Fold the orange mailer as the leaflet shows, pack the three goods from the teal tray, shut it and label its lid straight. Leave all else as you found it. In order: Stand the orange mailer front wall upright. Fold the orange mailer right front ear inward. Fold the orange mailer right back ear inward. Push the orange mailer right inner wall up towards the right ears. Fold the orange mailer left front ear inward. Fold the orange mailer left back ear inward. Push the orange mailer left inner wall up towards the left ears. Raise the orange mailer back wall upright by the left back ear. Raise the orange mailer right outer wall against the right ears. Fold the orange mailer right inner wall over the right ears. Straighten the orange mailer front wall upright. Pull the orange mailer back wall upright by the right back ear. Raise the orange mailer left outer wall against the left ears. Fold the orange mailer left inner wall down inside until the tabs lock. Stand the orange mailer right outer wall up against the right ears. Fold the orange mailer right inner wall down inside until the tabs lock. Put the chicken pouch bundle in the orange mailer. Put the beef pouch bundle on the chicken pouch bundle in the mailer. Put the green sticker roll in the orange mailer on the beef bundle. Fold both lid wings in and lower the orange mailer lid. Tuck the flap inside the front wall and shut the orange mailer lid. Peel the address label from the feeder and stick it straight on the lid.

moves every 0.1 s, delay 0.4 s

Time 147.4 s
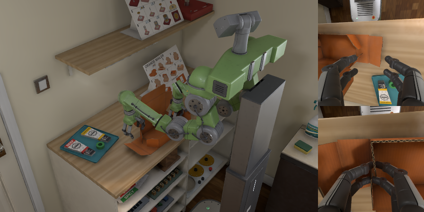C536 R523832670495600504434500425000t519502643i518515646m482507639r482493639e593777630 L463800602512598514435518426064t518540647i518460647m482459647r482540646e521759559

L499501503
L499501503
hold
hold
L499505501t500503500i500497500m500498500r500503500
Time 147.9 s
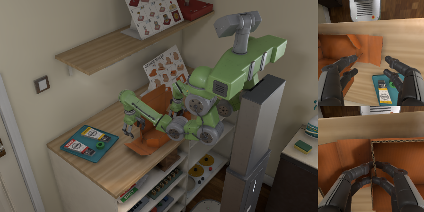C536 R523832670495600504434500425000t519502643i518515646m482507639r482493639e593777630 L463800603511598513435517426064t518540647i518460647m482459647r482540646e521759559

R502510500 L498509501501500499500t500508500i500492500m500492500r500508500
L498512500502500498500t500512500i500488500m500488500r500512500
L498512500502500498500t500510500i500490500
Re499494501 L498511500
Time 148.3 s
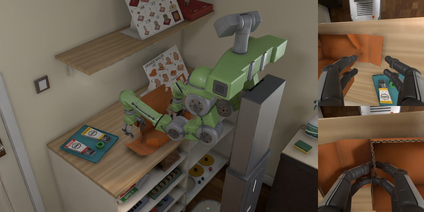C536 R523832670495600504434499425000t519502643i518515646m482507639r482493639e593777630 L463800603511598513435517426064t518540647i518460647m482459647r482540646e521759559

L498511500501500499500
L498511500502500498500
L499514500502500498500
L499529500
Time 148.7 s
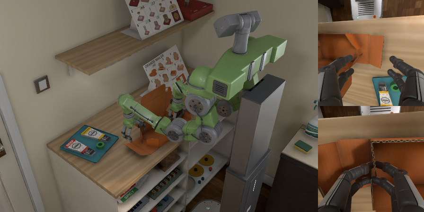C536 R523832670495600504434500425000t519502643i518515646m482507639r482493639e593776630 L463806603514598516435521427089t518553647i518448647m482448647r482552647e520762559

L500544501
L501550503502500499500
L502547504503500498500
L503537503503500498500
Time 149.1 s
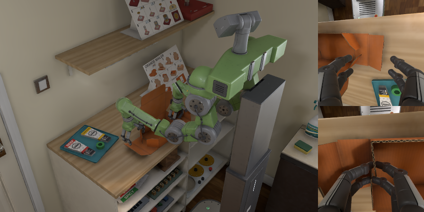C536 R523832670495600504434500425000t519502643i518515646m482507639r482493639e593776630 L462813603516597518436524427090t518553647i518447647m482447647r482552646e520766558

L504526505502500499500
L512513514
L521504524
L525500528
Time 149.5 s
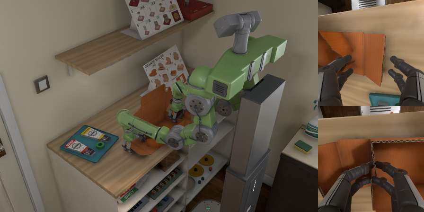C536 R523832670495600504434500425000t519502643i518515646m482507639r482493639e593776630 L463832604519596521436528428090t518553647i518447647m482447647r482552646e520774558

L523500526
L518500518
L511498511498500501500i500496499
L507490507492500507500i500495499m500497500
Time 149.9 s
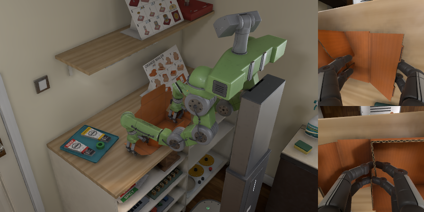C536 R523832670495600504434500425000t519502643i518515646m482507639r482493639e593776630 L468835610519596521436528428089t518554647i518448647m482448647r482552646e522776558

L505482505486500512500t501498500i500494499m500496500r500498501
L504479505482500516500i500494499r500498501
L505482505481500517500
L505484506483500515500t499500500
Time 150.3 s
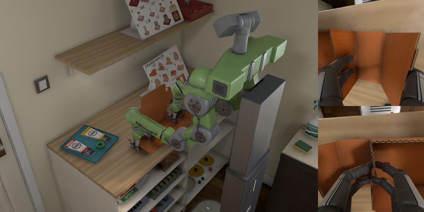C536 R523832670495600504434500425000t519502643i518515646m482507639r482493639e593776630 L474833616514598517435522427088t518554647i518450647m482449647r482554646e526776560

L505484506486500512500t499501500m500498499
L507483509491500507500
L511482513497500502500m500498499r500501500
L517473519506500494500i500499500
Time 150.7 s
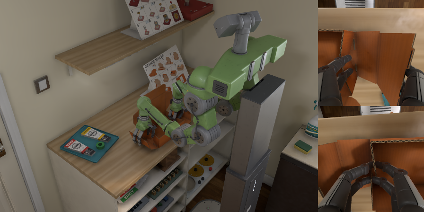C536 R523832670495600504434500425000t519502643i518515646m482507639r482493639e593776630 L475826617494600495434492425090t519552647i518446646m482447647r482553647e528773563

L521465524513500488500m500499500
Re500503500 L523470526514500487500t501500500i500502501m500501501e496488503
L523482526511500489500
L522491525508500492500i500502500m500502500
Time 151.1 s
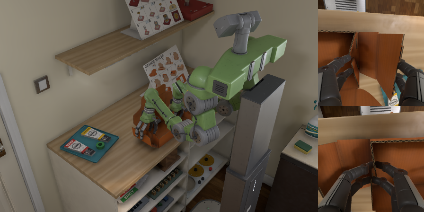C536 R523832670495600504434499425000t519502643i518515646m482507639r482493639e593776630 L479817622489599488435483426093t518553647i518445646m482445646r482553647e529769568

L520497523506500494500t500499500r500499500
L517502520t500495500i500507500m500507500r500493500
L514506517t500493501i500509501m500509501r500490501
L513509515t500492500i500509500r500490500
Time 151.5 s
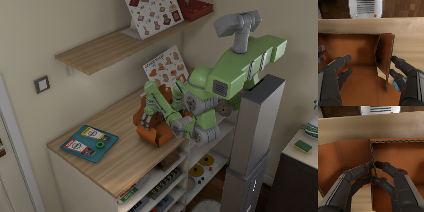C536 R523832670495600504434500425000t519502643i518515646m482507639r482493639e593776630 L488808632503600503434504425092t519554647i518446647m482446647r482554647e528766569

L511513512t500495500i500504500m500504500r500494500
L509516510r500497500
L506516507t500503500i500496500m500496500r500501500
L504512505i500495500m500495500r500502500
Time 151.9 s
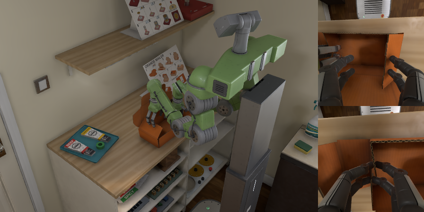C536 R523832670495600504434500425000t519502643i518515646m482507639r482493639e593776630 L495810641506600507434509426078t519549647i518454647m482454647r482549647e529768572

L500504501t500503500
L492488492t500504500i500494500m500494500r500504500
L485472484r500504500
L483466482r500505500
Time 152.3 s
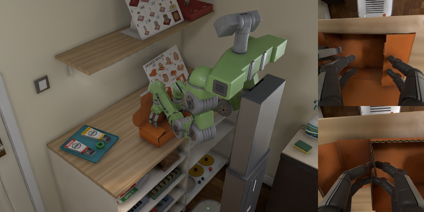C536 R523832670495600504434499425000t519502643i518515646m482507639r482493639e593776630 L498815644506600507434509426080t519549647i518453647m482453647r482550647e529770574

L483468482r500501500
L485472485
L488477488t499500500
L493487493
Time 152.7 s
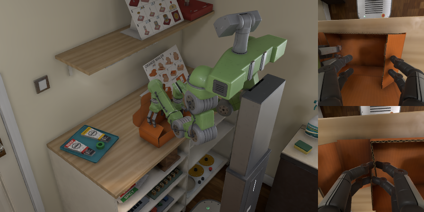C536 R523832670495600504434499425000t519502643i518516646m482507639r482493639e593776630 L494806639506600508434510426089t519553647i518448647m482447647r482554647e528766572

hold
L499500500
L499500501500500500500
L497501499t500497500i500502500m500501500r500498500
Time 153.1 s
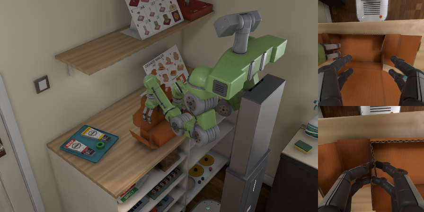C536 R523832670495600504434499425000t519502643i518516646m482507639r482493639e593776630 L489797633506599508434510426090t518553647i518447647m482447647r482554647e527761570

R502507500 L488504490501500499500t500492500i500508500m500507500r500492500
R502504500 L477507479502500499500t500489500i500511500m500510500r500488500
R501502499 L471509473502500499500t500491500i500511500m500510500r500488500
R501500499 L471509472502500498500t500494500i500512500m500511500r500488500
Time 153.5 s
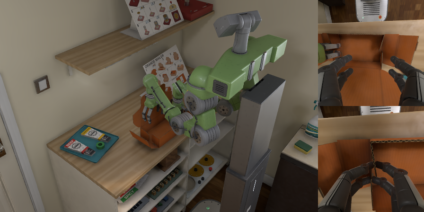C536 R523832670495600504434499425000t519502643i518516646m482507639r482493639e593776630 L489797633506599508434510426089t518553647i518448647m482447647r482553647e527761570

R501500499 L473510472502500498500t500496500i500511500m500511500r500489500
R501500499 L474511471503499499500t500496500i500505500m500510500r500495500
L475511471t500496500i500504500m500505500r500496500
L476512471502500500500t500495500m500503500
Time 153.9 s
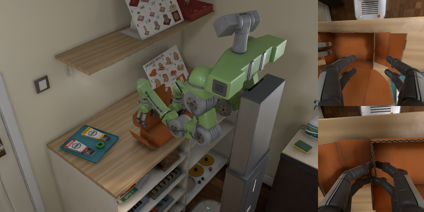C536 R523832670496600503434500425000t519502643i518516647m482507640r482493639e593776630 L480800625508599510434513426067t518542647i518458647m482457647r482542647e525762566

L477513471t500495500r500498500
L477515470501500500500t500497499i500504499m500504499r500496499
L479518472501500499500t500494499i500510498m500510498r500490498
L481522474503500497500t500499500i500500499m500500499r500499500
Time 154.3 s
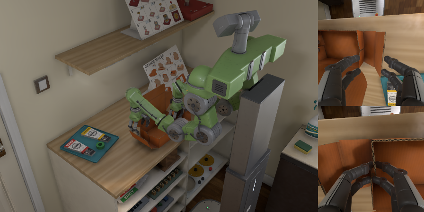C536 R524831670496600503434500425000t519501643i518515647m482507640r482493639e593776630 L468805613510598514435517426055t518537647i518466647m482467647r482534647e523764562

L483526478505500494500i500497500m500497500r500503500
L487528482506500493500i500495501r500505501
L493519489504500495500
L498507496
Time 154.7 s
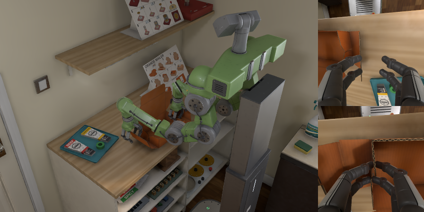C536 R524831670496600503434500425000t519501643i518515647m482507640r482493639e593776630 L459812601512598516435520427042t518531646i518473646m482473646r482528646e520766558

hold
hold
hold
hold
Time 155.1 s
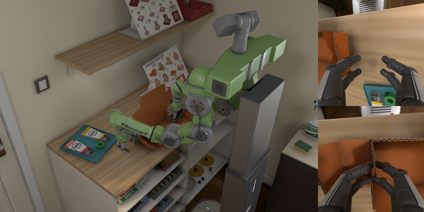C536 R523831670496600503434500425000t519501643i518515647m482507640r482493639e593776630 L455821595521595523437531429048t518532647i518468646m482469646r482532647e515769556

L501500498
L501499497
hold
hold
L502500500
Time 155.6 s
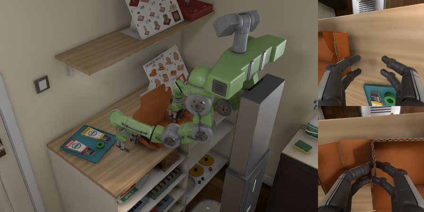C536 R524831670496600503434500425000t519501643i518515647m482507640r482493639e593776630 L455821595520595523437531429048t518532647i518468647m482468646r482532647e515769556

hold
R500502500 L499500503
R500505500 L494499510500501500500
R500507500 L493499515500502500500
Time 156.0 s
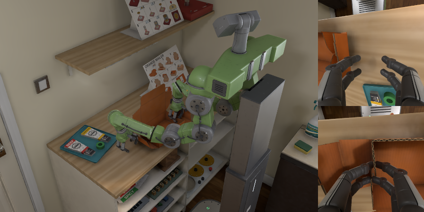C536 R524831670496600503434500425000t519501643i518515647m482507640r482493639e593776630 L455821595520595523437530429048t518532647i518468647m482468646r482532647e515769556

R501507500 L496499515
R501507500 L505497517501501499500
L516488522502500498500
L524484526503500497500
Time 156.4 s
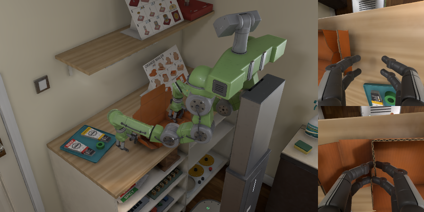C536 R523832670496600504434500425000t519502643i518515647m482507640r482493639e593776630 L453820598520595523436531430048t518532647i518468647m482468646r482532647e512768558

L527486528504500497500
L527492528504500497500
L526497527503500497500
L526504527504500496500
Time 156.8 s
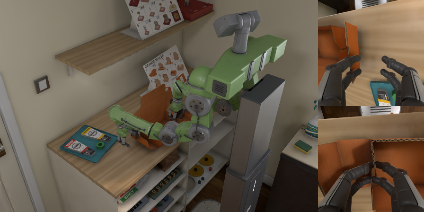C536 R523832670496600504434500425000t519502643i518515647m482507640r482494639e593776630 L458817606523594525436534431048t518532647i518468647m482469646r482532647e513768560

L526512527506500494500m500499501
L525517526506500494500
L520517521
L516516517499500501500
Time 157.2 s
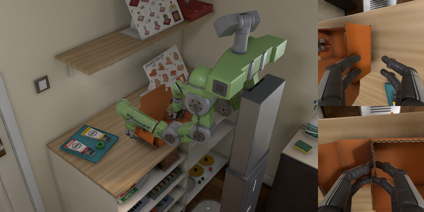C536 R523832670496600504434500425000t519502643i518515647m482507640r482494639e593776630 L469815618527592530438540433048t518532647i518468647m482468646r482532647e518770562

L514514515494500506500
L513513513490500510500
L511514510486500513500m500499500
L507514507485500514500
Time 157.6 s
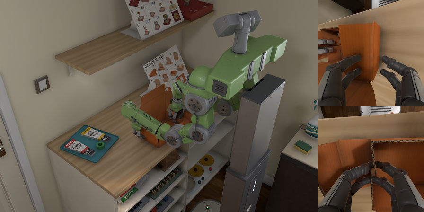C536 R523832670495600504434500425000t519502643i518515647m482507640r482494639e593776630 L477821627531589534440546434048t518532647i518468647m482468647r482532647e521774563

L504514505485500514500
L502514503486500513500
L501513501489500511500
L500510500493500507500m500501500
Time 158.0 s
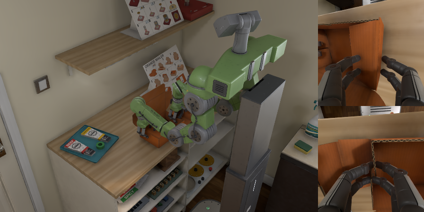C536 R523832670495600504434500425000t519502643i518515647m482507640r482494639e593776630 L481827632516597518434524428049t518532647i518467646m482467647r482532647e524775566

L500505500
L500502500499500501500
Li500501500
hold
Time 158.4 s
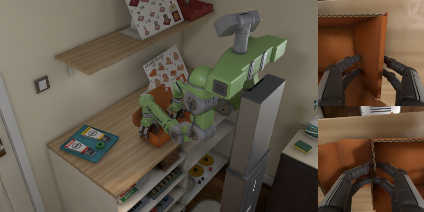C536 R523832670495600504434500425000t519502643i518515647m482507640r482494639e593776630 L482832632502600502432503426049t518532647i518467646m482467647r482532647e526775570

Lt500499500r500499500
L499501499t500495500i500500501r500495500
L499502499499500501500
L499503499t500495500i500499500r500495500
L499503499499500501500t500499500i500502500m500502500r500498500
L498503498t500489496i500519495m500518495r500483495
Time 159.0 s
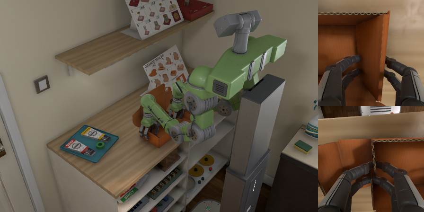C536 R523832670495600504434500425000t519502643i518515647m482507640r482494639e593776630 L482832632501600501432502426048t518532647i518468646m482468647r482532647e526775570

L498503498t500480493i500531490m500530490r500472489
L498502498t500484494i500525492m500524492r500476491
L500501500t500483495i500516495m500516496r500475491
L501499501t500486496i500510498m500509498r500478492
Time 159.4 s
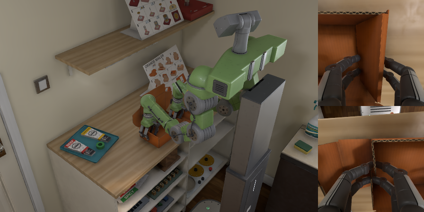C536 R523832670495600504434500425000t519502643i518515647m482507640r482494639e593776630 L481833632500600500432500426043t518527647i518468647m482468647r482527647e527775570

L501499501t500487496i500510497m500509498r500479492
L501499501t500487495i500512496m500511496r500478490
L501499500t500486494i500514494m500513495r500477489
L500499500i500515493m500515493r500477488
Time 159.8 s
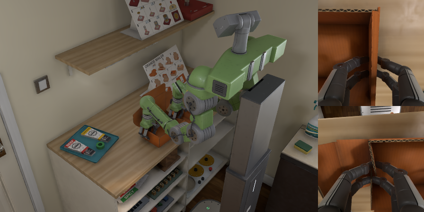C536 R523832670496600504434500425000t519502643i518515647m482507640r482494639e593776630 L480834630500600500432500426008t518514642i518490641m482490640r482514642e527776569

L500499500t501486493i500517492m500516493r500476487
L500499499t501485492i500518491m500518491r500475486
L499499499i500520491m500519491
L499499498t500484491i500521489m500520490r500474484
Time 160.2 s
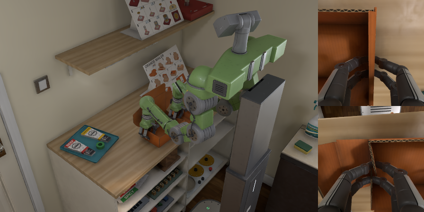C536 R523832670496600504434500425000t519502643i518515647m482507640r482494639e593776630 L479834630500600500433499426004t518510643i518490642m482490642r482510643e526776569

L498499498
L498499498
hold
hold
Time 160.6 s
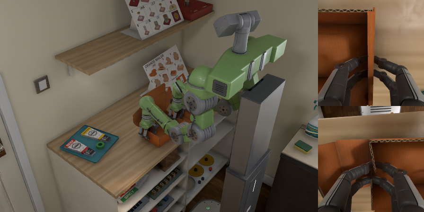C536 R523832671495600504434500425000t519502643i518515647m482507640r482494639e593776630 L479834629500600500432500426003t519509643i518489643m482490642r482509643e526776569

L499501500502500498500
L499504501505500496500
L499506500508500493500
R501507498499500499500 L499509499509500491500
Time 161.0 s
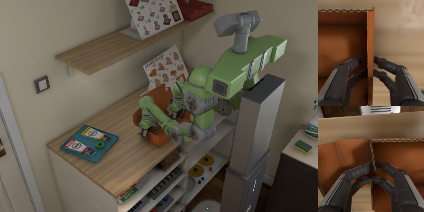C536 R523832671495600504434500425000t519502643i518515647m482507640r482494639e593776630 L479834629500600500432500426003t518509643i518489643m482490642r482509643e526776569

R501507499 L499511498511500490500
L499512498511500489500i500525486m500524486r500475486
L499513499511500489500
L499513499509500490500
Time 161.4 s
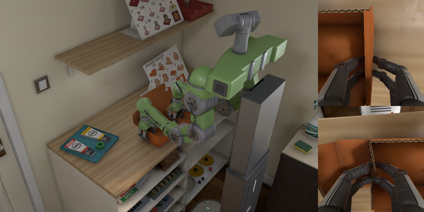C536 R523832670495600504434500425000t519502643i518515647m482507640r482494639e592776630 L479834629508599510433513427003t518508642i518489642m482489642r482508642e525776567

L500512500507501492500
L500512500505501494500t500488494m500527486r500477488
L501511501503500496500
hold
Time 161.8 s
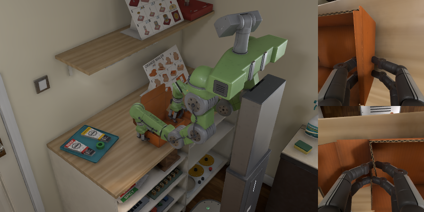C536 R523832670495600503434499425000t519502643i518515647m482507640r482494639e592776631 L478835629522594525436533430003t518506640i518487643m482487643r482507641e523778564

hold
Rt500493502i500506500m500508502r500492502
Rt500488500i500511501m500508500r500493500
Rt500491498i500514503m500512504r500494499
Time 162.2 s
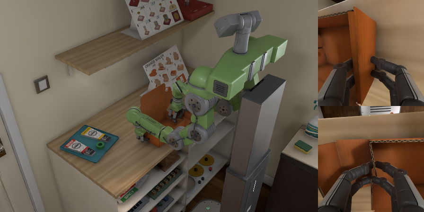C536 R523832670495600503434499425000t519502643i518515647m482507640r482494639e592776631 L478835629526592531438540432003t518505640i518486644m482486644r482507640e522778563

Rt500491498i500515503m500512504r500493500
Rt500487502i500513501m500513503r500490501
Rt500491504i500510500m500510501r500489502
Rt500494503i500509499m500511501r500492503
Rt500496502i500509499m500515502r500498503
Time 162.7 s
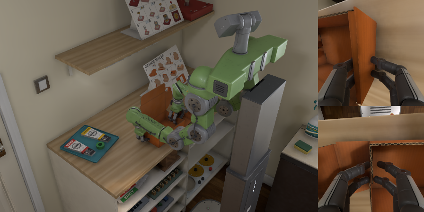C536 R524833670496600503434500425019t519491643i518527649m482517642r482487639e593776630 L478835629526592531438540432003t518505640i518486644m482486644r482507640e522778563

Rt499496501i500509498m500515502r500501503
Rt499496501i500508498m500515501
Rm500511500r500500502
Rm500507500r500499503
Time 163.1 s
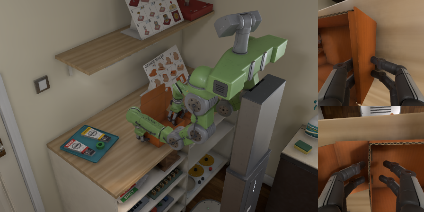C536 R524833670496600503434500425043t519481646i518539649m482530645r482476642e593776630 L478835629526592531438540432003t518505640i518486644m482486644r482507640e522778563

Ri500502500r500498503
Ri500501500
R498501502
R498502502r500501500
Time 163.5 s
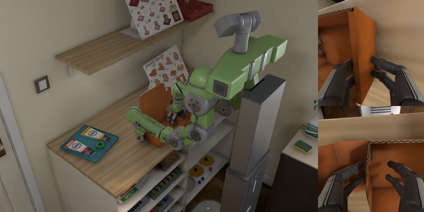C536 R524833670496600503434500425056t518476647i518548647m482547646r482477644e592776630 L478835629526592531438540432003t518505640i518486644m482486644r482507640e522778563

R498502502
hold
hold
R498480501499499500500 L502511502501501498500
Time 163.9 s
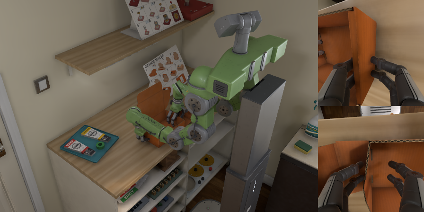C536 R524833670496600503434500425057t518476647i518549647m482549646r482475647e592776631 L478835629526592531438540432003t518505640i518486644m482486644r482507640e522778563

R497460498498499501500 L502511502502501497500
R494458488497499501500 L502512501502501496500
R492470476495498501500r500501499 L502511500502501496500
R487482463495498500500t500500499
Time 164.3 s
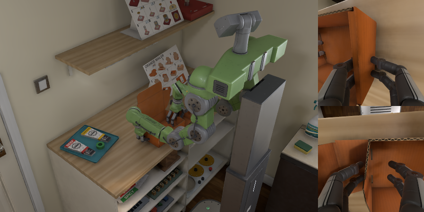C536 R523831670496600503434500425057t518476647i518549647m482549646r482475647e592775631 L478835629526591531438541433003t518505640i518486643m482486644r482507640e522778563

R483490456495498500500 L503511501
R479496454
R476499456497499501500t501501499
R474502458497499501500
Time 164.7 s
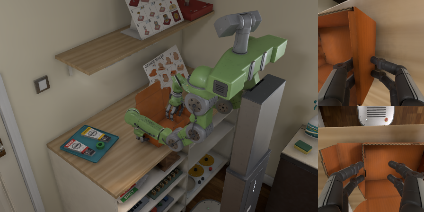C536 R520817661494600498436495423058t518475647i518549647m482549646r482476646e591771630 L478835629529589534439545434003t518505640i518486644m482486643r482507640e521781563

R473504460497499501500t500500501
R471506463
R471508467498500501500
R480506480
